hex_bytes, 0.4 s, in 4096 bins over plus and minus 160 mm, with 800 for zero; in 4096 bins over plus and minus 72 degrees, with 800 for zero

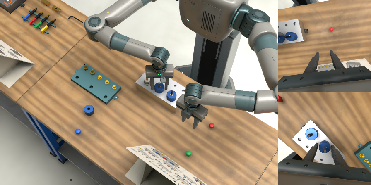R 31 1610 964, -1 100 0, -100 -1 -1, 56. L 161 1540 733, 1 100 0, 78 0 -62, 48. Base. Camera 1701, -4 86 50, 100 4 0

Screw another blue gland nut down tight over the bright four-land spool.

7F97FF7FF80B8062988FE8008008008008008009FB800800800
